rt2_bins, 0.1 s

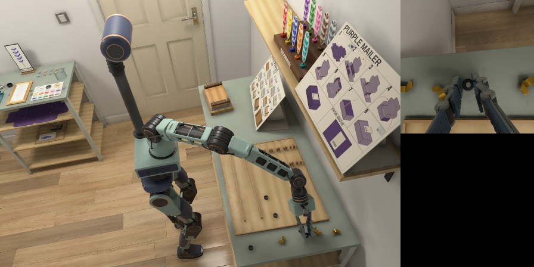R 609 -495 44, 9 -47 -88, -98 -18 -1, 20. Base. Camera 222 -1045 1399, 0 68 -73, 98 -14 -12

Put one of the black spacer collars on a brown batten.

0 125 148 135 129 129 135 240 128 128 128
